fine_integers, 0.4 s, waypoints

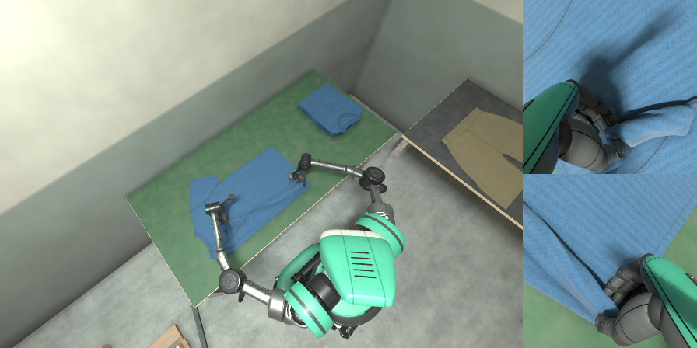R 488 -235 46, -57 0 -82, 82 0 -57, 20, tips 15 29 124, 21 64 125, 4 64 125, -12 64 122, -28 66 109. L 593 229 47, -58 1 -82, -82 0 58, 20, tips 15 -29 124, 21 -64 125, 4 -64 125, -12 -64 122, -28 -66 109. Base. Camera 192 253 1366, 34 -24 -91, -64 -76 -4
48780,-23484,4594,-18681,-18790,5912,2009,1455,2894,12424,2089,6406,12490,378,6400,12492,-1227,6401,12155,-2784,6567,10940,59271,22937,4684,18761,-18737,-6067,1976,1475,-2911,12449,2095,-6392,12520,411,-6382,12507,-1247,-6393,12192,-2791,-6608,10944,0,0,0

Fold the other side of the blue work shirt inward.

49041,-23511,4778,-18742,-18860,5773,3281,1468,2301,12411,2089,7045,12499,378,7017,12492,-1228,7076,12153,-2738,7399,10939,59576,22905,4981,18785,-18777,-5958,3141,1480,-2355,12439,2096,-7007,12532,410,-7003,12509,-1247,-7040,12192,-2791,-7244,10944,23,0,0
